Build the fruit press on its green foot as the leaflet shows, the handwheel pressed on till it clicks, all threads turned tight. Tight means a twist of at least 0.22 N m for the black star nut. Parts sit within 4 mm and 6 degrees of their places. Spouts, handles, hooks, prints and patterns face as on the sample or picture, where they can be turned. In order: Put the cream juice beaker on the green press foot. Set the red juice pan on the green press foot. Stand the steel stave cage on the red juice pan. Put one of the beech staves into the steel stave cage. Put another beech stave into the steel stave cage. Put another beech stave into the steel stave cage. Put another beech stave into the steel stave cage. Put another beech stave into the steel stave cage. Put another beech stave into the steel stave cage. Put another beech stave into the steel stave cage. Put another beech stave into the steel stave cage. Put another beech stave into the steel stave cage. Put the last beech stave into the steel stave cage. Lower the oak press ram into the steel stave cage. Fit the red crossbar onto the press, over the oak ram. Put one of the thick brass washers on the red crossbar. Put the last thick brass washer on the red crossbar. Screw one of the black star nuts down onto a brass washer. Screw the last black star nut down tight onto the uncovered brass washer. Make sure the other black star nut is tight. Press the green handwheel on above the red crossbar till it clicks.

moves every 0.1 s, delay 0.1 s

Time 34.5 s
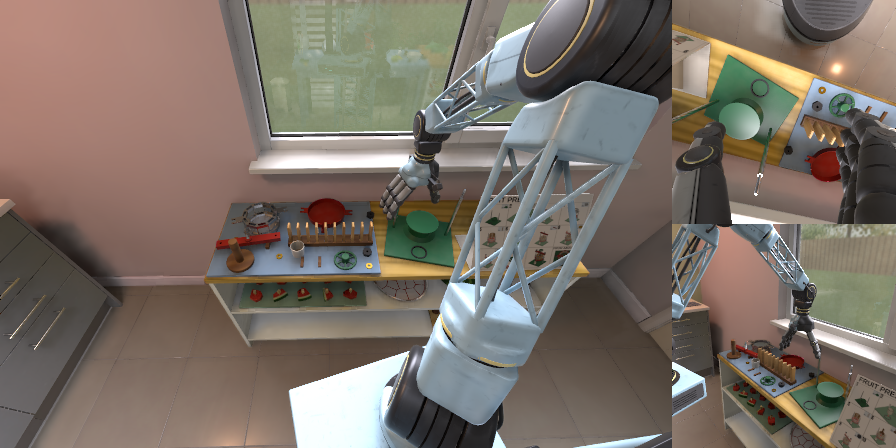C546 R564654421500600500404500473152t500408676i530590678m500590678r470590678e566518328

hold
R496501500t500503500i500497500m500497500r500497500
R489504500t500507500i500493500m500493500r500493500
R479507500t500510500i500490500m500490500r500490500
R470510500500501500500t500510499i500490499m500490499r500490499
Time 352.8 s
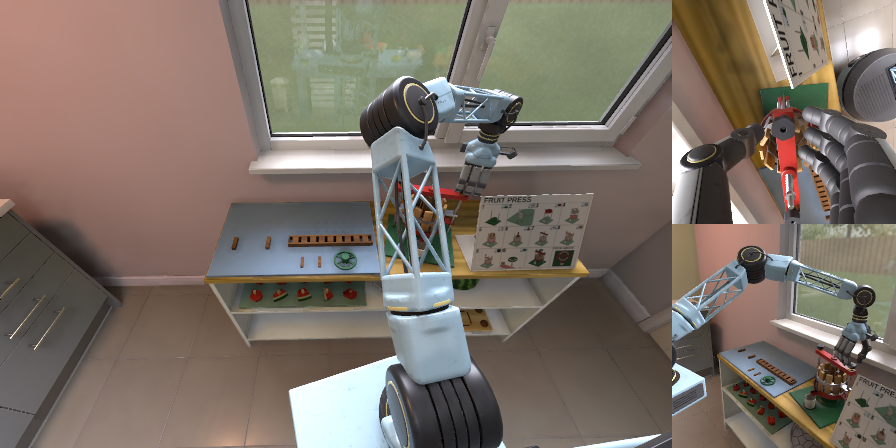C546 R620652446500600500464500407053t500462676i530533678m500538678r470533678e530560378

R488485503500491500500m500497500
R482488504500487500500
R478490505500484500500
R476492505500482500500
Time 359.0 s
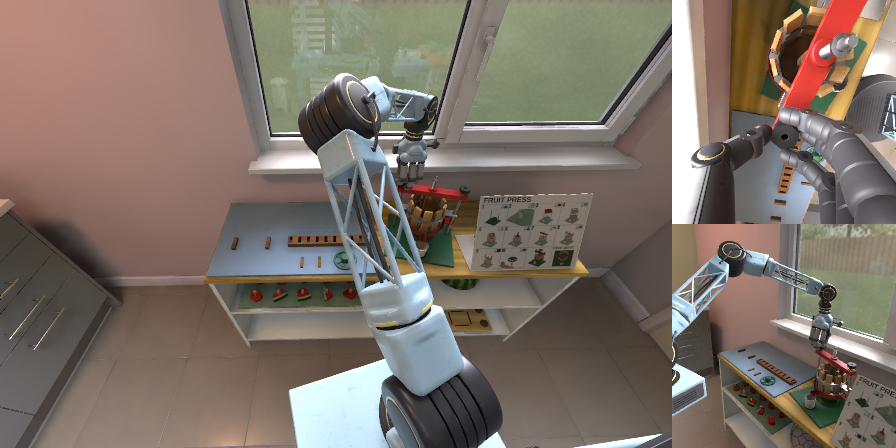C546 R565658459500600500515500401036t500473675i530502670m500533679r470505670e501556368

R500500498t500493500i500524506m500507499r500522506
R500499499t500488500i500527506m500508499r500525506
R500493499t500485500i500523504m500507499r500520504
R500487500t500491501i500514502m500503500r500513502
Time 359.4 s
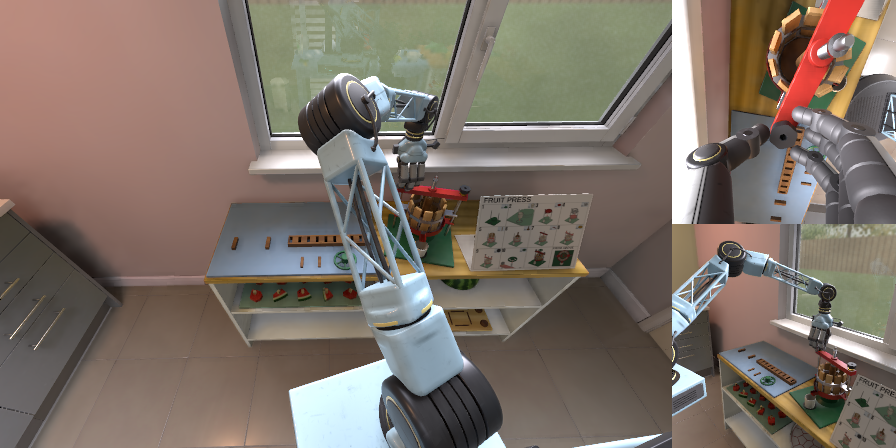C546 R565658459500600500514500401049t500467675i530523676m500540679r470525676e501556368

R500482500t500497501
R499480499500499500500i500503500m500498499
R495484496500495500500i500502500m500497499
R490491492500491500500t500501500m500497500r500501500
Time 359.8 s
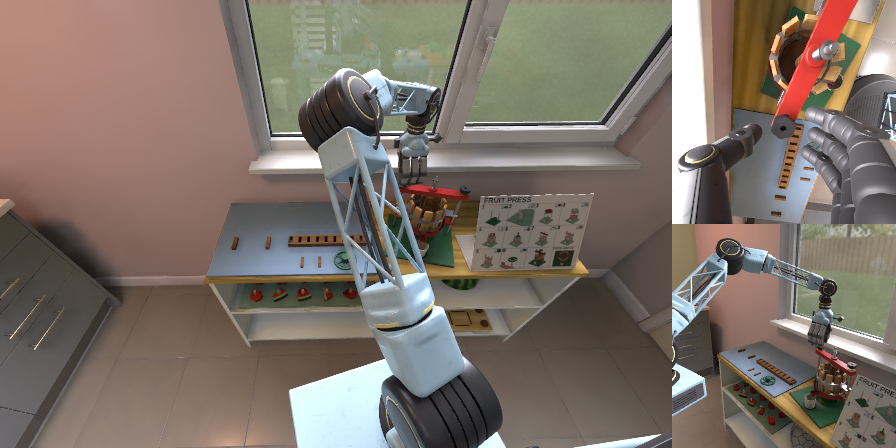C546 R565651458500600500515500401061t500459676i530537678m500543678r470537678e501553366

R485497489500486500500m500497500
R483501486499483500500
R481505484499482500500
R481507484500481500500e491489485
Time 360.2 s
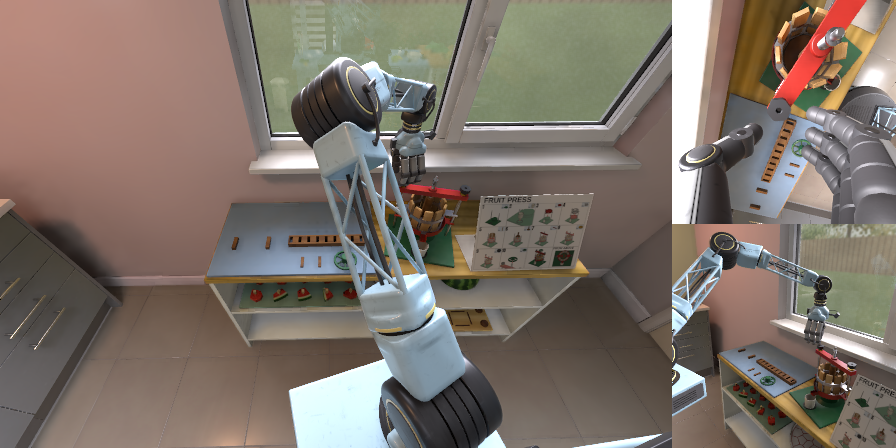C546 R559649454500600500534500406057t500459676i530538678m500539678r470538678e499547360

R480512484500481500500
R481517484500482500500
R481523484500481500500
R481524484500481500500
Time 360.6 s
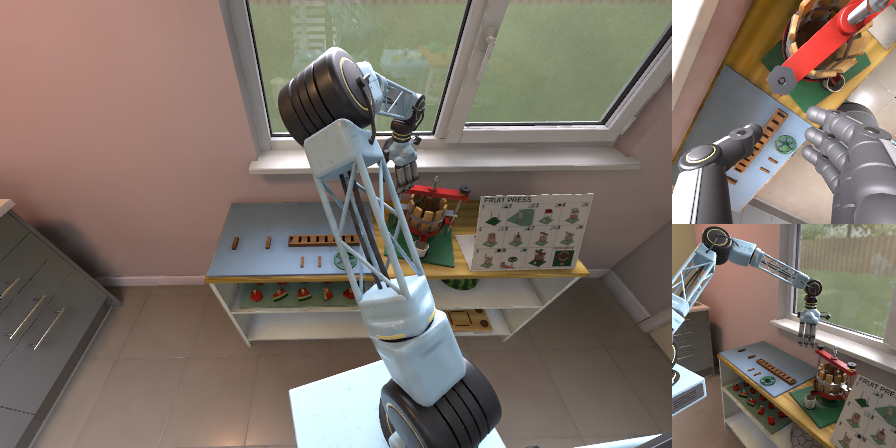C546 R551654447500600500559500419056t500459676i530538678m500539678r470538678e496543354

R480525484499481500500
R481526484499482500500
R481526484500482500500
R481525484500481500500
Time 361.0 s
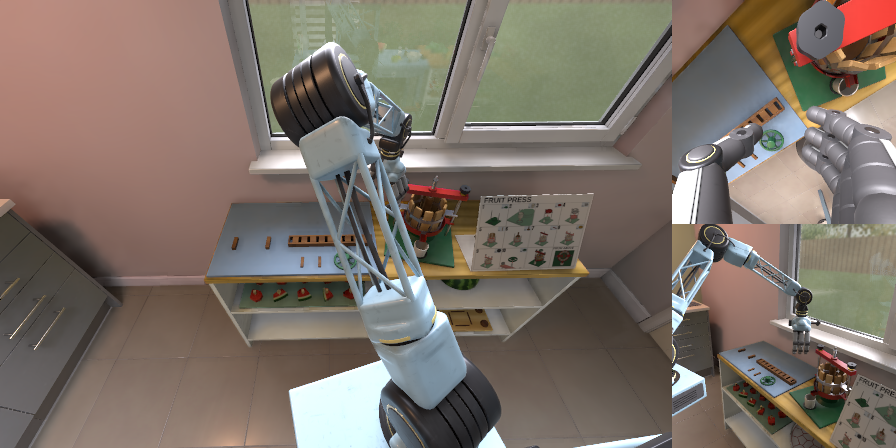C546 R543665440500600500579500439056t500459676i530538678m500539678r470538678e494541351

R481524484500481500500
R481525484500482500500
R480525484500482501500
R480526484500481501500
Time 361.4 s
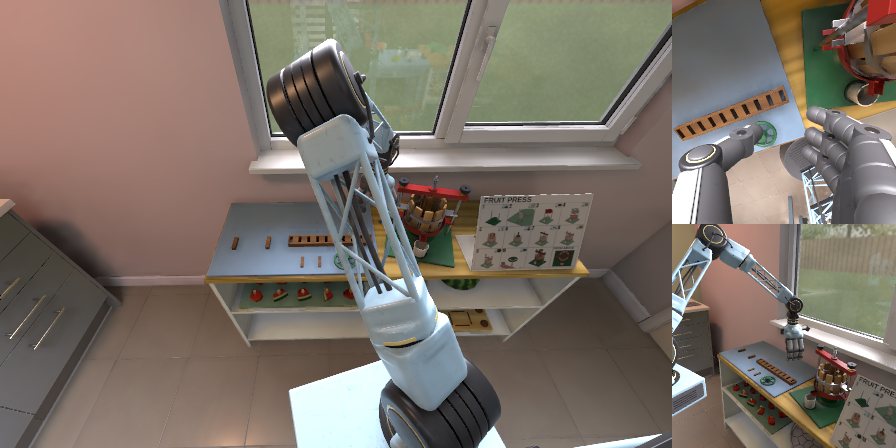C546 R533678433500600500594500467056t500459676i530538678m500539678r470538678e493539349

R481526484500481500500
R481525484500482500500e495503500
R481525484500482500500
R481525484500482500500
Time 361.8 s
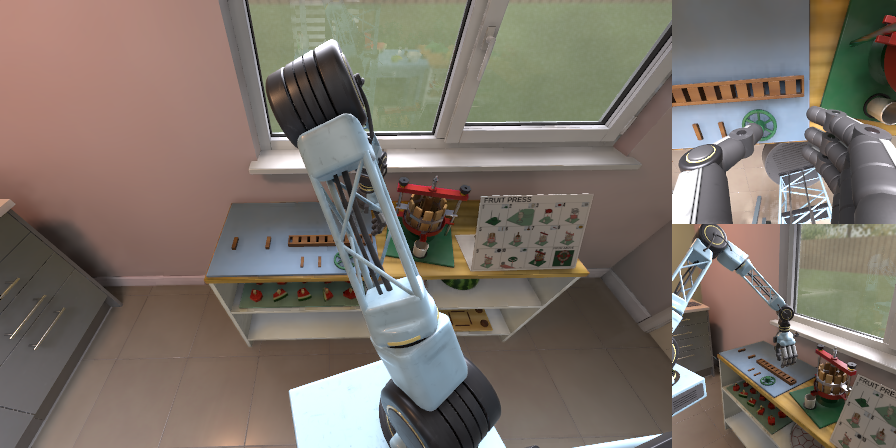C546 R525688427500600500600500492056t500459676i530538678m500539678r470538678e492540349

R481525484500481500500
R481525483500481500500
R481525484500482501500
R483523485500484501500
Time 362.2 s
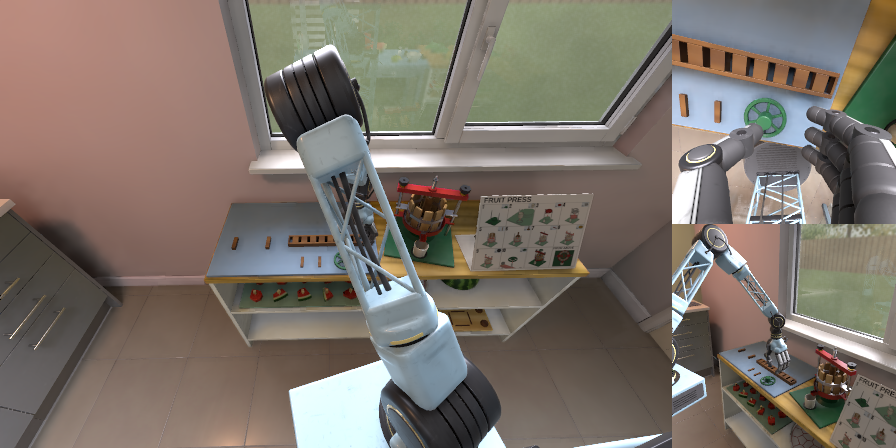C546 R517699420501600500598499520056t500459676i530538678m500539678r470538678e492541350

R486519488500486500500
R488515490500489500500
R492510493500493500500
R496506497500496500500
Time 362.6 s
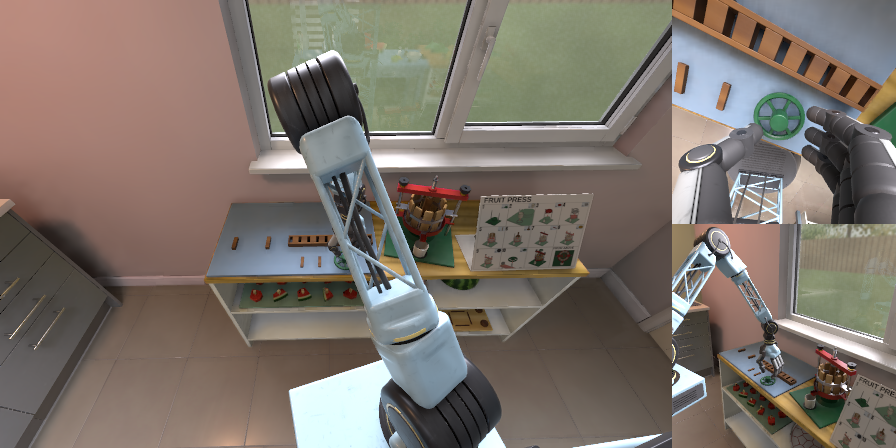C546 R511708414500600500591500541056t500459676i530538678m500539678r470538678e492543352

hold
R499501500500499501500
hold
hold
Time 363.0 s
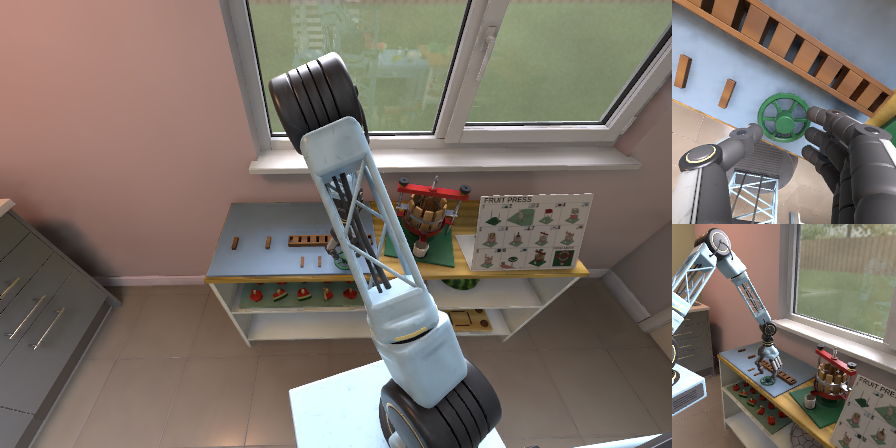C546 R509709414500600500589500545056t500459676i530538678m500539678r470538678e492543353

R500505500t500502500i500499500m500499500r500498500
R501510501t500506500i500495500m500495500r500495500
R501514501t500509500i500492500m500492500r500492500
R500515500t500511500i500489500m500489500r500490500
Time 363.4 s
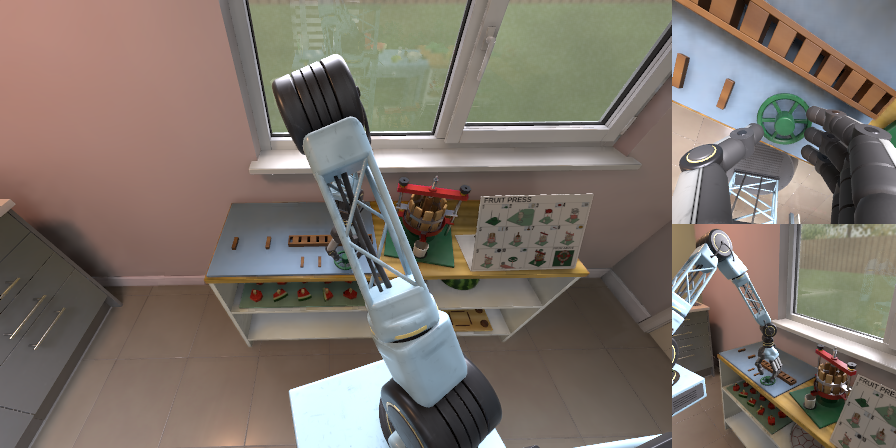C546 R509712414500600500589500545053t500461676i530537678m500537678r470536678e493545354

R500512500t500511500i500489500m500489500r500490500
R501508500t500509498i500496499m500496499r500496499
R500504500500499500500t500501500i500500501m500500501r500499500
Rt500501500i500499500m500498500r500498500
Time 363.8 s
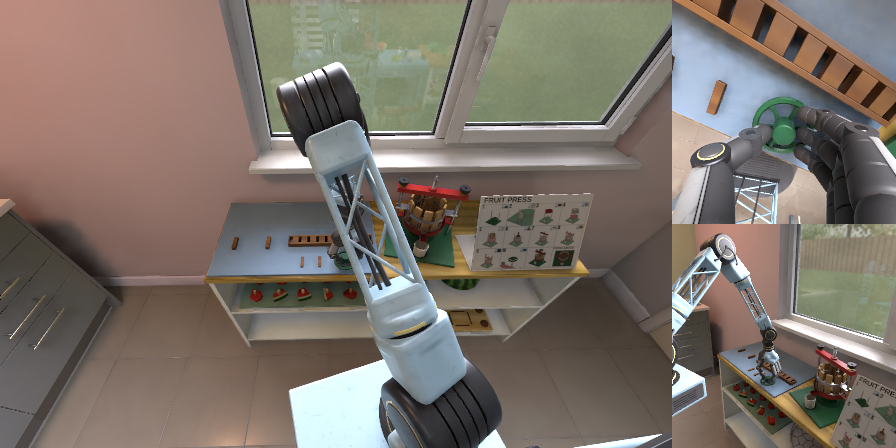C546 R510717414500600500589500545030t500472676i530525678m500526678r470525678e493548358

Rt500507498i500497500r500497500
R500502499t500520493i500491498m500490497r500491498
Rt500531486i500485495m500485495r500485495
Rt500533484i500484495m500483494r500484495
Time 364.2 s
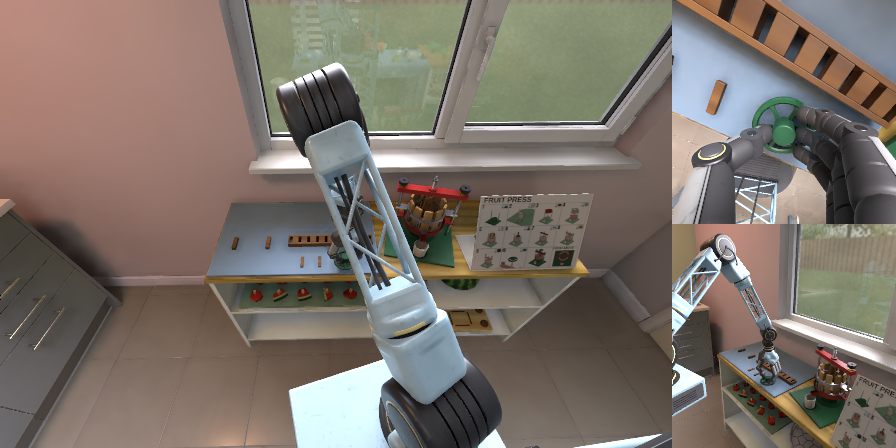C546 R509717414500600500589500546026t500475675i530523677m500525678r470523677e493548358

Rt500529486i500488496m500476492r500487496
Rt500523490i500494499m500473492r500494499
R501501500t500518492i500499500m500476494r500499500
R501496500t500513495i500503502m500479495r500504502
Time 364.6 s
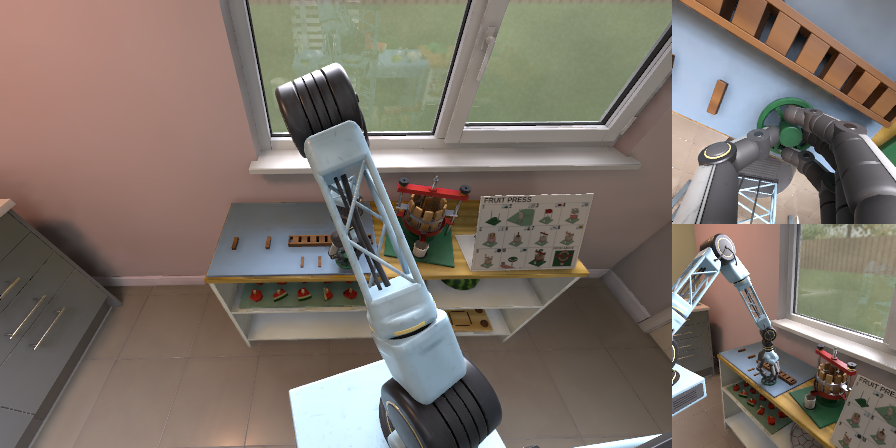C546 R509717414500600501589500546024t500484673i530507672m500531678r470507672e493548358

R502490501t500509497i500506503m500481496r500506503
R503484501t500504499i500507503m500483496r500507503
R506479502t500501500i500507502m500484496r500507502
R513473506500499500500t500500501i500506502m500487497r500506502
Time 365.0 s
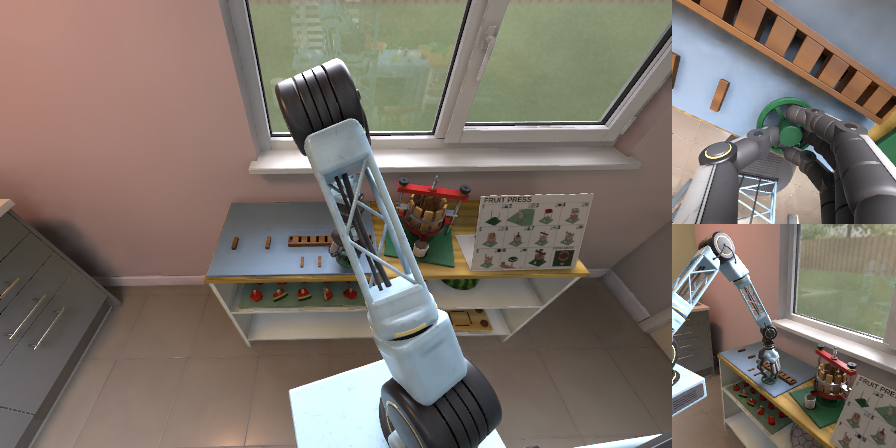C546 R510713414500600500589500546025t500483674i530512675m500531679r470512675e493545355

R522468510500497500500t500499500i500505501m500489497r500506501
R529464513499496500500i500504501r500504501
R532462514499496500500i500503501r500503501
R533461515500496500500t500504499i500501500m500489497r500501500
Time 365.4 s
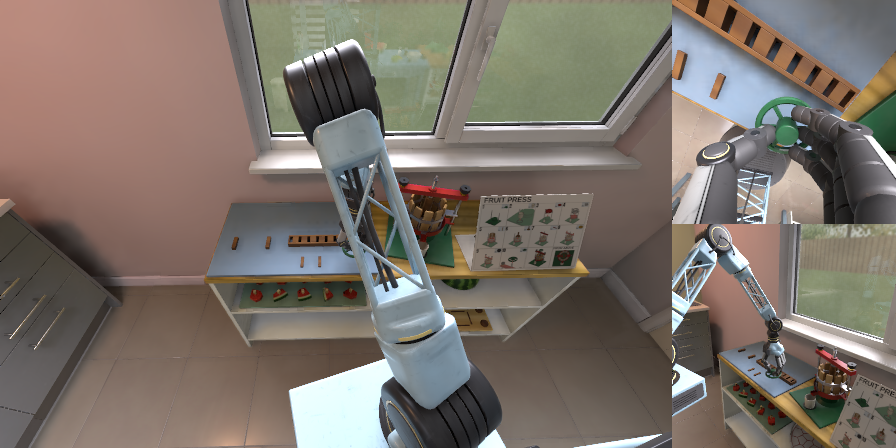C546 R520698418500600500587500549027t500477676i530519677m500527679r470519677e501536350

R533461515500496500500t500509497i500498499m500488496r500498499
R534462514500496499500t500513496i500496499m500486496r500495499
R533462514500496499500t500513495i500496499e513490492
R533461515499497500500
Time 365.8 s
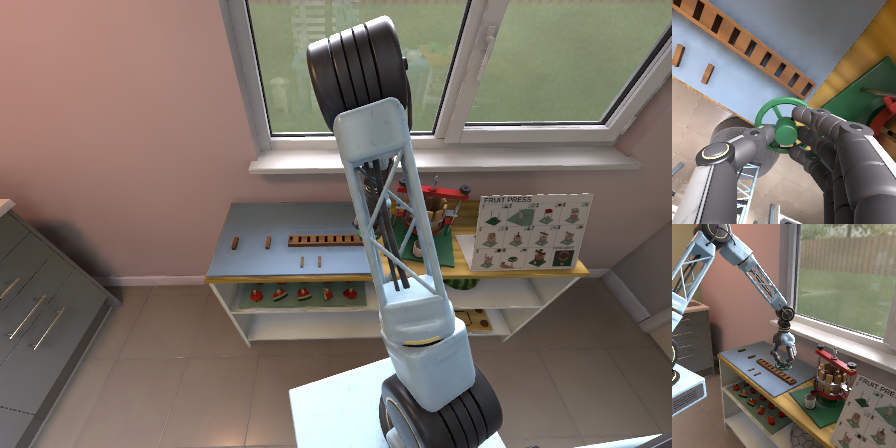C546 R533683424500600500584500554025t500478675i530518676m500526679r470518676e507531347

R532461515499496500500t500510497m500487496
R533462515500496500500t500507498i500501500m500488496r500501500
R533462514500496500500t500505499i500502501m500488497r500502501
R535463515500496500500t500503499m500489497r500503501
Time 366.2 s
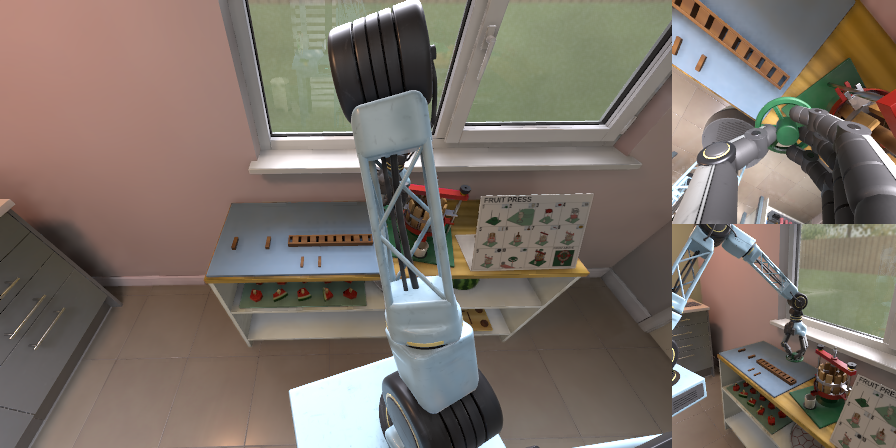C546 R547666430500600500581500559025t500479675i530515676m500528679r470515676e514527344

R536464516500496500500t500502499i500503501m500490497r500503501
R537467517500496500500t500502500m500491498r500503501
R539470517500495499500m500492498
R541472518500495500500t500504499m500490497
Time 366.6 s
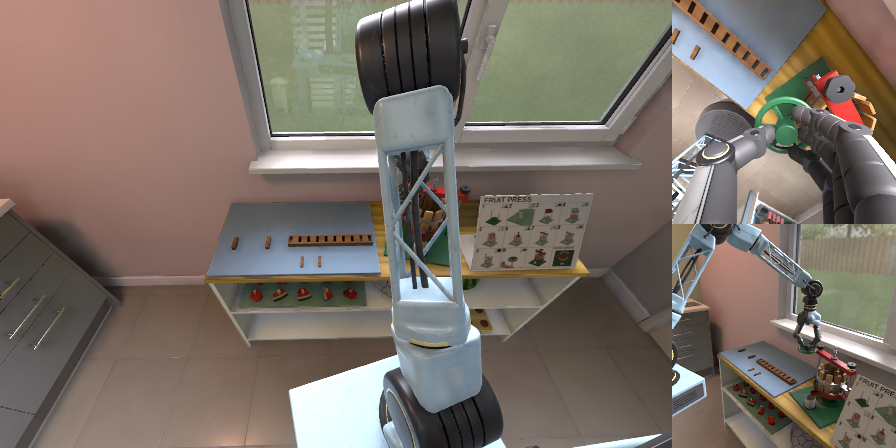C546 R565649438500600500576500564027t500476676i530518677m500526679r470519677e525526345

R541473518500495500500m500492498
R542479518500495500500t500504499i500501501m500493498
R540486517500495500500t500503499m500494498r500501500
R535492515500496500500e515512516
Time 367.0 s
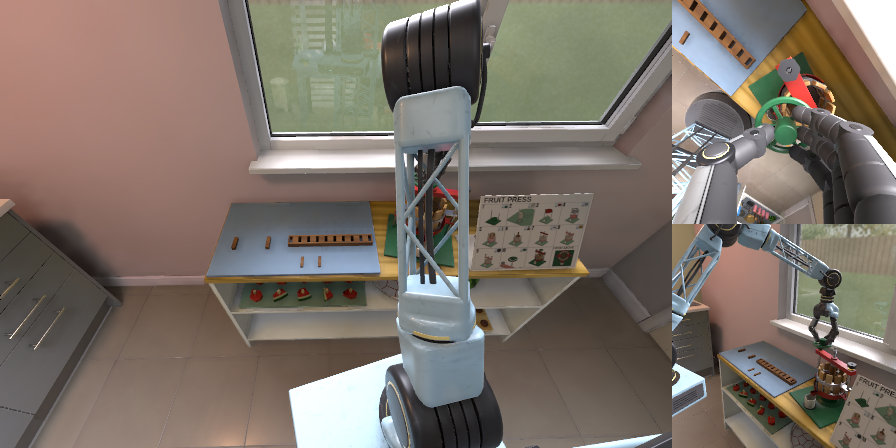C546 R581639444500600500572501570027t500476676i530519677m500526679r470519678e532528349

R528495512501497499500i500501500m500494499
R518497508501498499500t500502499r500501500
R512498505
R506499502500499500500t500503499
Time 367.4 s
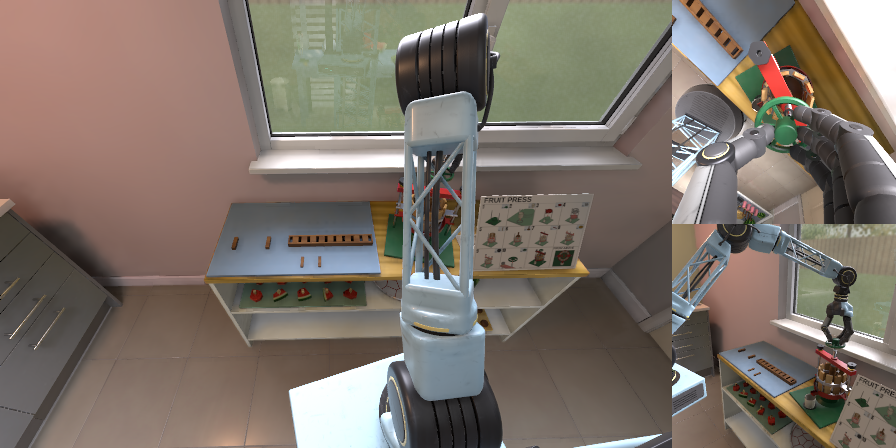C546 R594636449500600500568500573027t500476676i530520678m500526679r470520678e538533354

Rt500505499m500493498
Rt500506498i500499499m500492497r500499499
Ri500498499
R499500501i500499500r500499500
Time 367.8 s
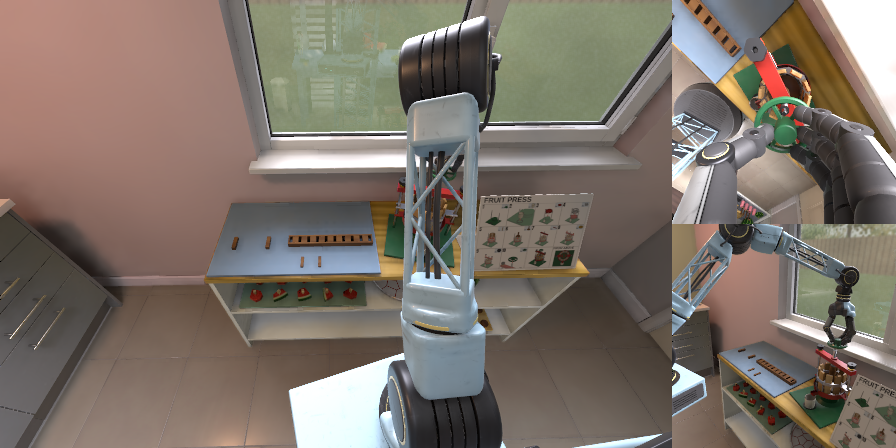C546 R595636450500600500567500574026t500476676i530520678m500526679r470520677e539533355

R495503503t500507498i500499500m500491497r500499500
R492507505t500508497i500498500m500490497r500498500
R493508504
R496508503t500507498i500499500m500492498r500499500
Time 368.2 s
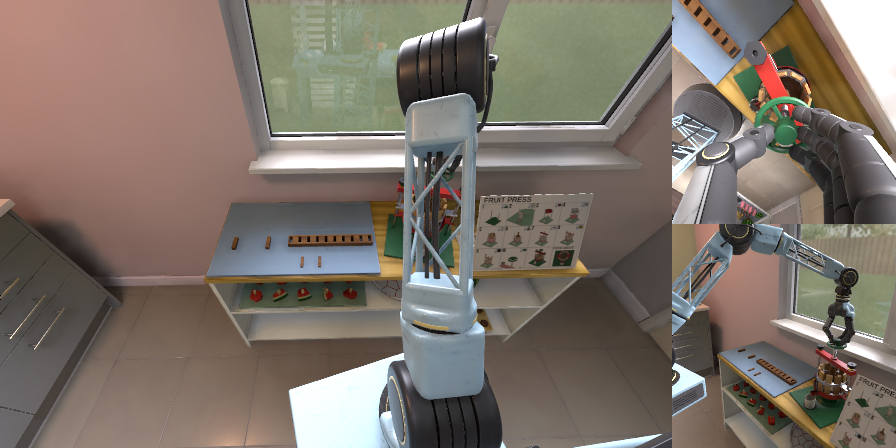C546 R593638451500600500568500574026t500477676i530519677m500526679r470519677e538534356

R498508501t500506498
R499509500t500505499i500501500r500501500
R500510499t500504499m500492498
R500510500i500502500
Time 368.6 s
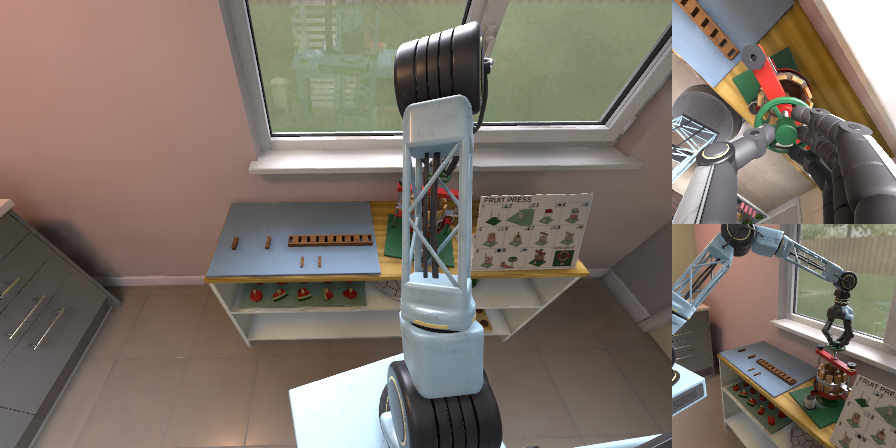C546 R592642452500600500568500574026t500477676i530518677m500526679r470518677e537535357

R500508500t500503499m500493498r500501501
R500507500
R500510500t500505499m500492498
R500512500t500506498i500499500r500499500
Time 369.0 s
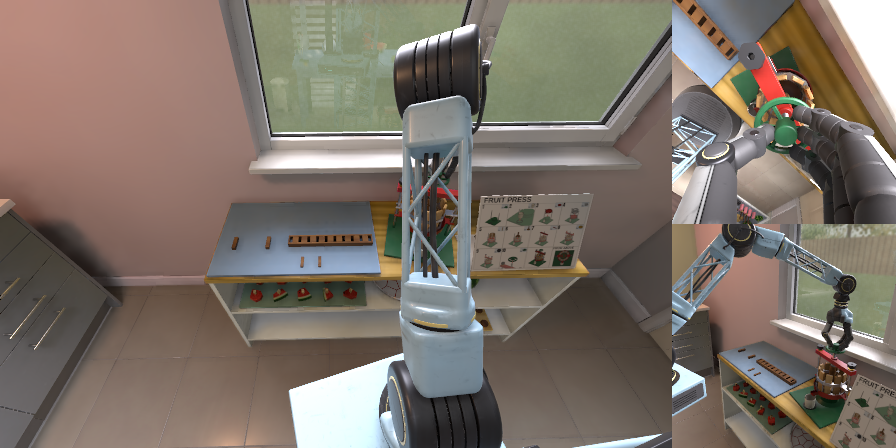C546 R592645452500600500568500574026t500476676i530519677m500526679r470519677e538536359

R500515500t500510497i500498500
R500517500t500511496i500497499m500491498r500498499
R500517500t500513496i500497499m500490498r500497499
Rt500515496i500497499m500489498r500497499
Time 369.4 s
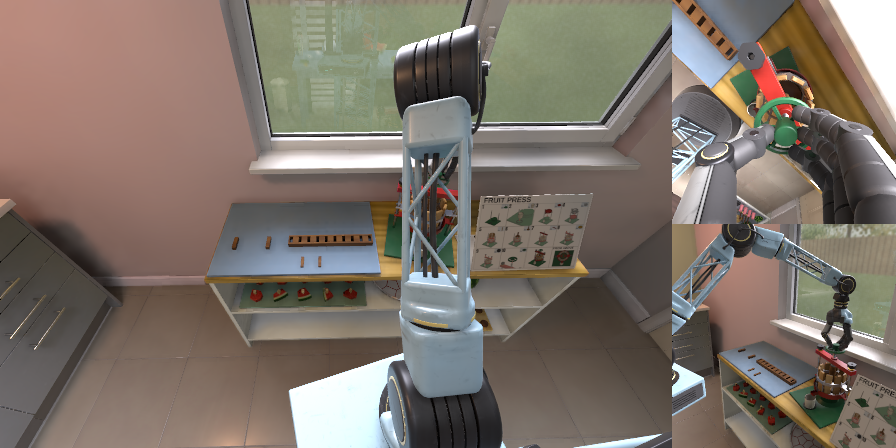C546 R592645453500600500567500574026t500477675i530518677m500526678r470518677e538536359

Rt500517494i500496499m500487498r500496499
Rt500518494i500496499m500486498
R501516501t500517494i500498499
R501513501t500515495m500487498
R501510501t500514495i500501500r500501500
R501507501t500513496m500488498
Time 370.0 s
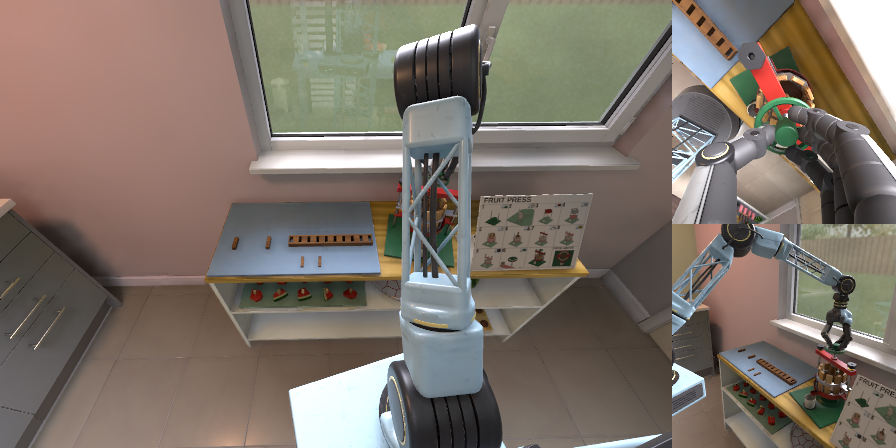C546 R592645452500600501568499574026t500478675i530513675m500527678r470513676e538536359

R501503501i500502501
R501500501r500501500
R501497501t500512496m500489498
R501494501t500511496m500490498r500502500
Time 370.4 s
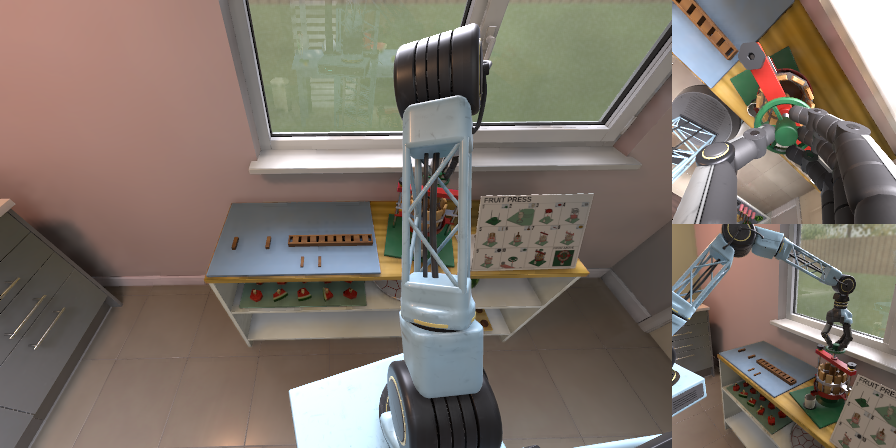C546 R592645452500600500568500574025t500478675i530515676m500526678r470514676e538536358

R501493501t500510497i500502501m500491498r500502501
R501494500t500508498i500503501m500492498r500503501
Rt500506498i500503501
Rt500505499i500503501m500493498r500503501
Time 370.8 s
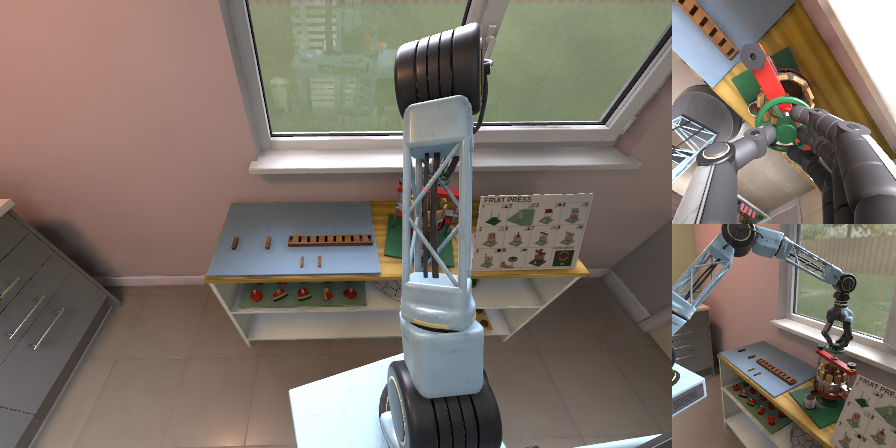C546 R592643452500600500567500574025t500478676i530517677m500526679r470517677e538535357

Rt500504499
Rt500502499m500495499
R501500500t500501500i500499500m500499500r500499500
R500501500t500500499m500501500
R500501500i500500499r500500499
Rt500500499i500501500m500502500
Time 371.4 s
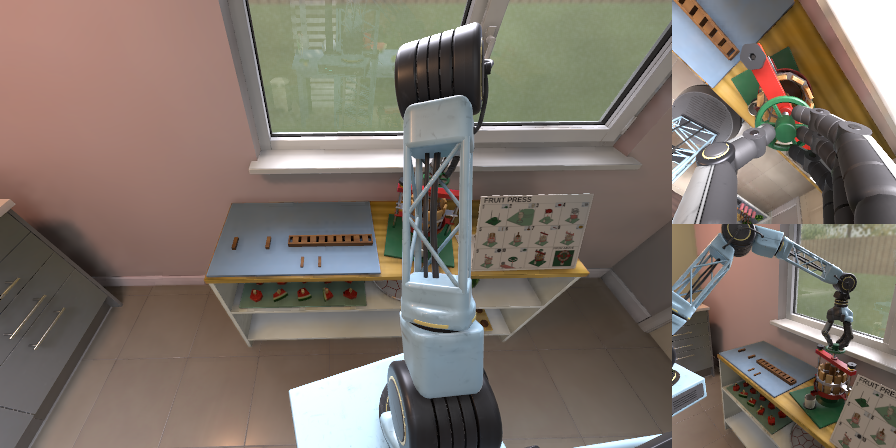C546 R592643452500600500568500574028t500476676i530518677m500527679r470518677e538535358

Rt500499500i500502500r500502500
R500499500t500497500i500504500m500504500r500504500
R500494500t500492500i500509501m500506500r500508501
R500489500t500489500i500512501m500508499r500511501
R500484499t500489500i500513501m500509499r500513501
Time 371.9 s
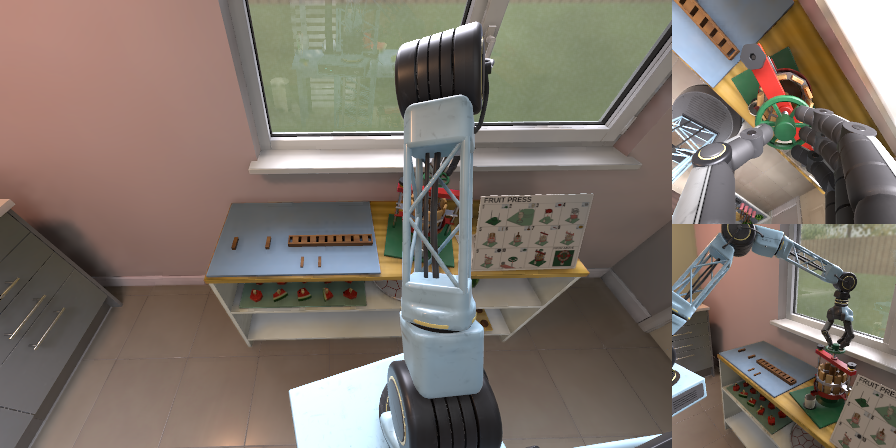C546 R592641452500600500568500574037t500471676i530524678m500532679r470524677e538535357

R500481497t500489500i500513500m500510499r500514501
R500478489t500489500i500513500m500510500r500513501
R500476479t500488500i500512500m500511500r500513500
R500475473t500488500i500512500m500511500r500512500
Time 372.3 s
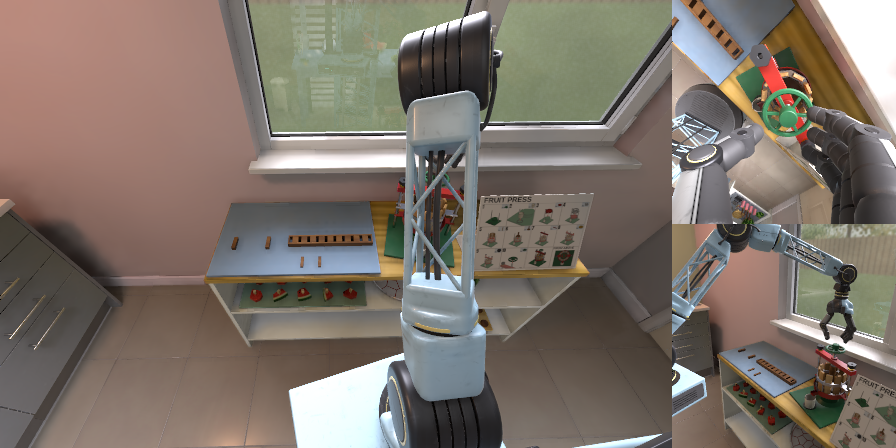C546 R592633448500600500568500574061t500459676i530540678m500543678r470540678e538532353

R501475472t500487500i500512500m500512500r500512500
R501479476t500487500i500512500m500512500r500512500
R501484481t500487500i500512500m500512500r500512500
R500490487m500507500
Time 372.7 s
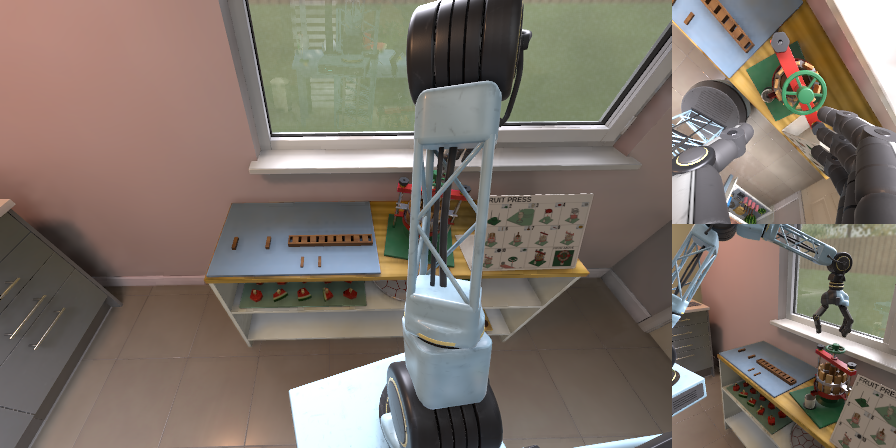C546 R593623438500600501568500574090t500444676i530554678m500557679r470554678e537523342

R500493492m500502500
R500497496
Rm500498500
hold
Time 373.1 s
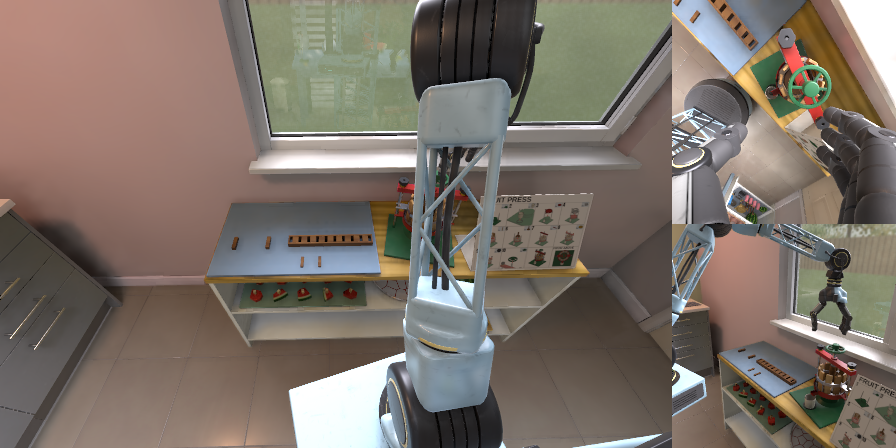C546 R592621434500600500568500574101t500438676i530560678m500562679r470560678e537520338

R500500500
hold
hold
hold
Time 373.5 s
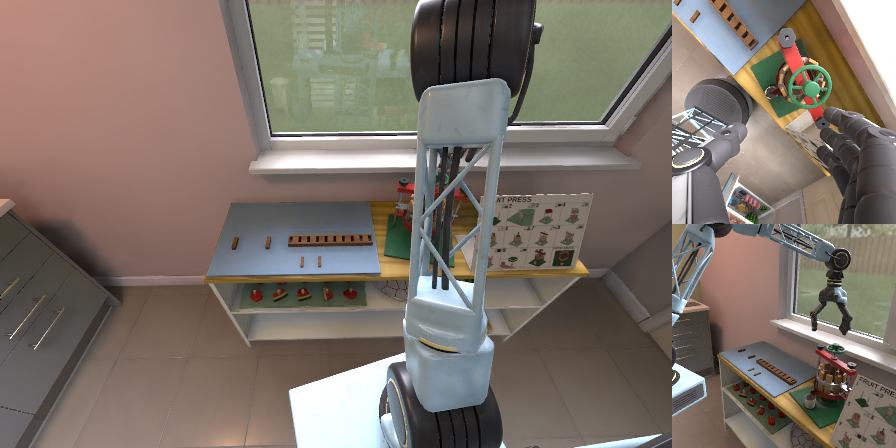C546 R592621434500600500568500574100t500437676i530560678m500560679r470560678e537521338

hold
hold
hold
hold
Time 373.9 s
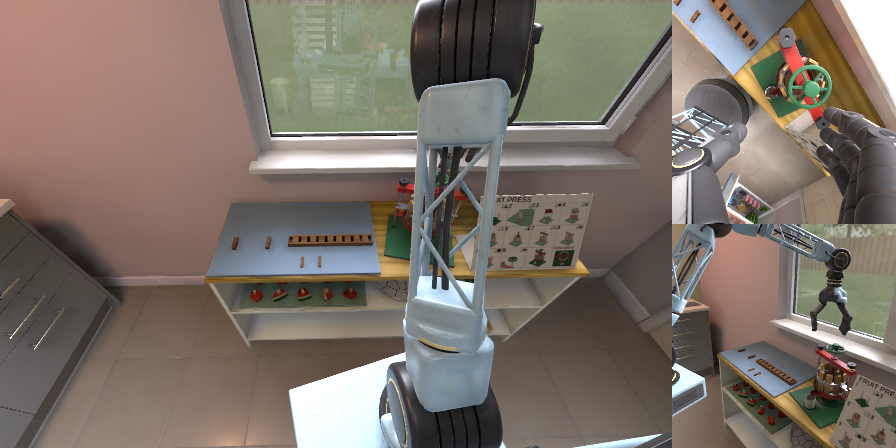C546 R592621434500600500568500574100t500437676i530560678m500560679r470560678e537521338

done
